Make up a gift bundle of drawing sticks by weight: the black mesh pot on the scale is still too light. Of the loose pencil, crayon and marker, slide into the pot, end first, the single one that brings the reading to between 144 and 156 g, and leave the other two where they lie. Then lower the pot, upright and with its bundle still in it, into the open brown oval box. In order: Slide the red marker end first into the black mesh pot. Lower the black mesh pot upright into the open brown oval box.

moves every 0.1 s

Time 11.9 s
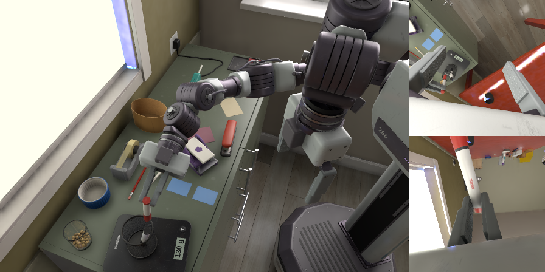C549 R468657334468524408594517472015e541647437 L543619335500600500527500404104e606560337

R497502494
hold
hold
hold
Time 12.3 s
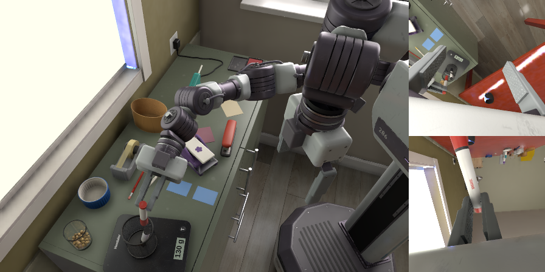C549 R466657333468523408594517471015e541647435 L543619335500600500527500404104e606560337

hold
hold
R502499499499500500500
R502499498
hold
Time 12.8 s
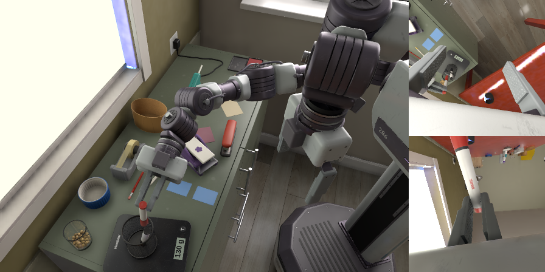C549 R466657333468522408594517471015e541647434 L543619335500600500527500404104e606560337

hold
R502499500
hold
R501504501
R501513502
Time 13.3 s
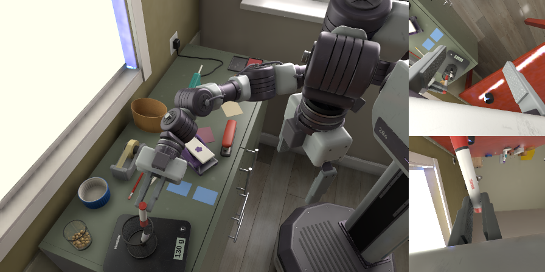C549 R466659333468522408594517471015e541647434 L543619335500600500527500404104e606560337

R500524504
R498532505
R497535505499500500500
R497534505
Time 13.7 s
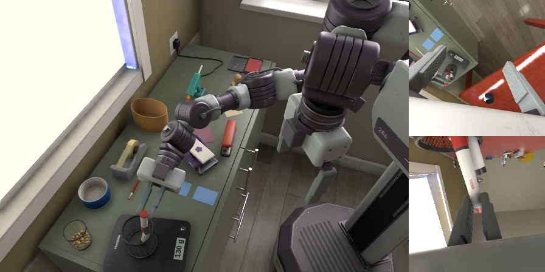C549 R464673335468522408594516471015e543653433 L543619335500600500527500404104e606560337

R497530505
R499523504
R500517502
R500513502
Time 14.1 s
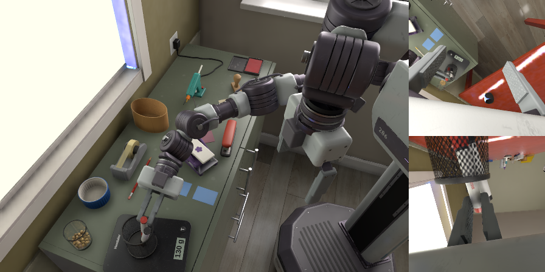C549 R463683336468521408594516471015e544656430 L543619335500600500527500404104e606560337

R501508502
hold
hold
hold
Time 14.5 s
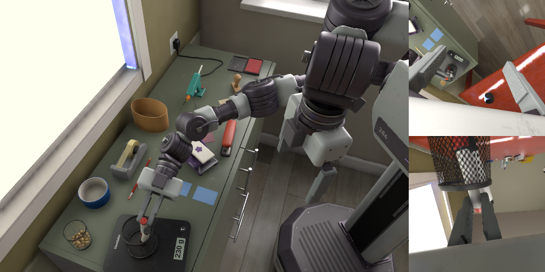C549 R462684336468521408594517471015e544656428 L543619335500600500527500404104e606560337

hold
R504499500
hold
hold
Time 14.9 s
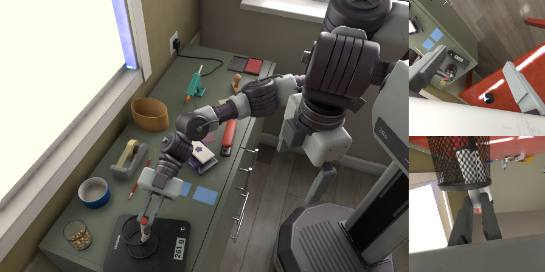C549 R463684336468521408594517471015e544657429 L543619335500600500527500404104e606560337

hold
R503499501500500500517
hold
hold
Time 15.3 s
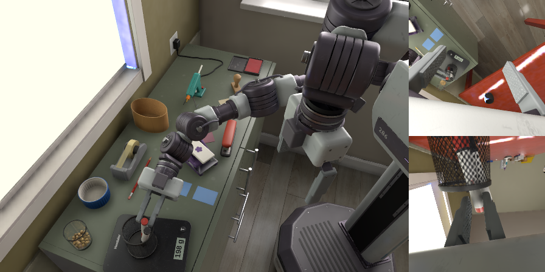C549 R463685337468521408594517471020e544657429 L543619335500600500527500404104e606560337

hold
hold
hold
R504497502501500500500
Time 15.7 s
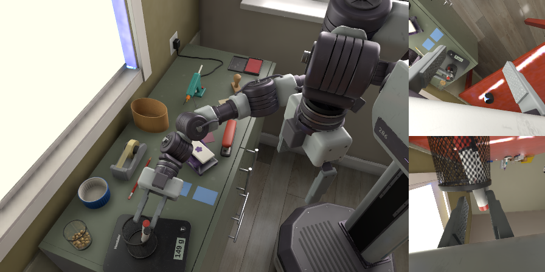C549 R463684337468522408594517471032e544657429 L543619335500600500527500404104e606560337

R506495507502500502500
R506494510504500505500
R504495508507500509500
R502496504509499513500
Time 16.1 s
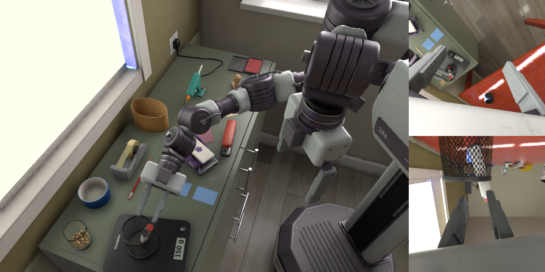C549 R464683340466525410592528473032e544658436 L543619335500600500527500404104e606560337

R501497502511499514500
R501498502512499515500
R502498502512498515500
R502498502512498514500
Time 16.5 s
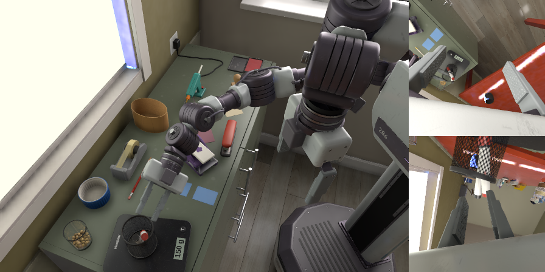C549 R463682341461533414584552482032e543656439 L543619335500600500527500404104e606560337

R501497502512498514500e497487502
R501497502512498514500
R501497502513498514500
R501497501513497514500
